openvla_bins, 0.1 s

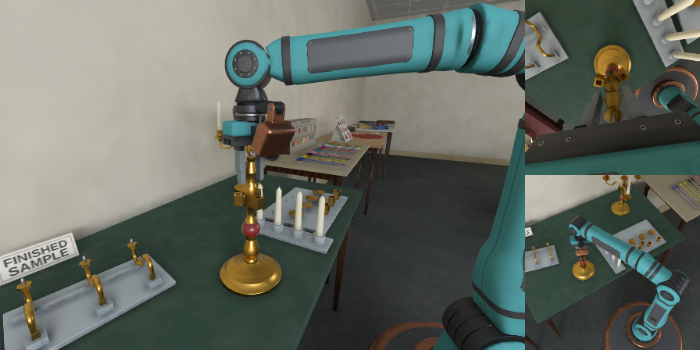R -26 2 536, -1 96 28, 80 -16 57, 37. Base. Camera 411, 1 -96 -28

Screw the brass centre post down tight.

128 128 128 128 129 128 43 128 128 128
